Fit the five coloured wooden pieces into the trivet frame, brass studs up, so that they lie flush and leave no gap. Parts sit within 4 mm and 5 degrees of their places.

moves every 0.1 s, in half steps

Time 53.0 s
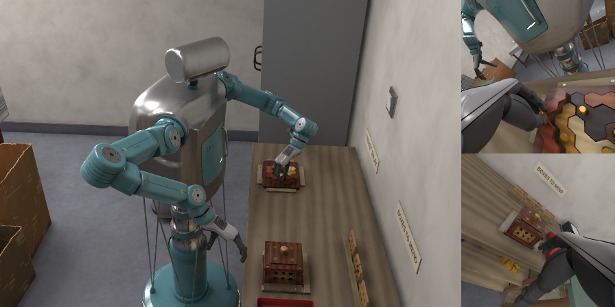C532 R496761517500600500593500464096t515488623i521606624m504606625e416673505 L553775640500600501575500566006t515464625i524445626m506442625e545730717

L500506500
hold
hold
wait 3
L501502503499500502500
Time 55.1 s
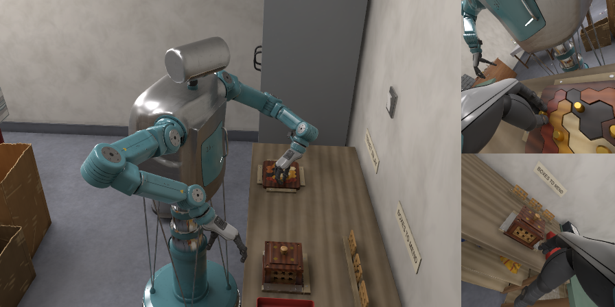C532 R496761517500600500593500464096t515488623i521606624m504606625e416673505 L553779640497600500575503566007t515465625i525444627m506442625e544732717

L500496500t500502500i500497500m500498500
L500486500t500502500i500494501m500497500
L499470502501498498500t500503500i500497500m500497500
L498444504t500508500i500489500m500492500
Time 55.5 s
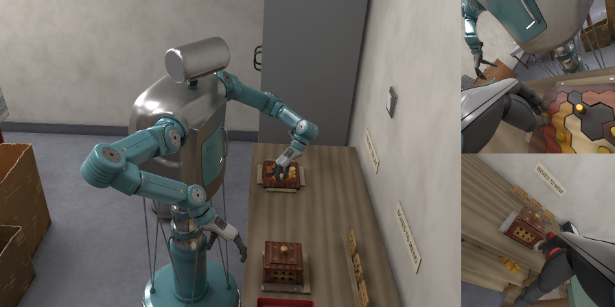C532 R496761517500600500593500464096t515488623i521606624m504606625e416673505 L553776640497600500575502566013t515467625i525440627m506439625e545730717

L496420509499500497500t500509500i499491498m500491500e515464517
L493412527i499492499
L487416547501500498500m500497500
L481434566501500498500
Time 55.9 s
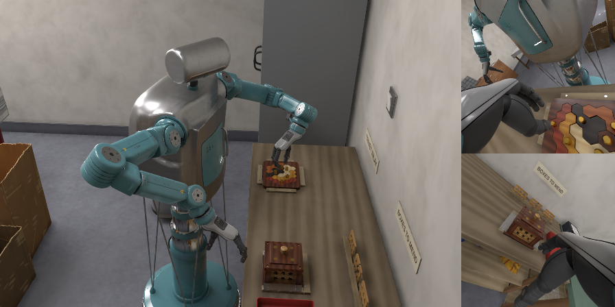C532 R496761517500600500593500464096t515488623i521606624m504606625e416672505 L552758646499600500575501567030t515475625i524431626m506431625e546722724

L478456578501500498500
L479478571
L482490558
L489496541
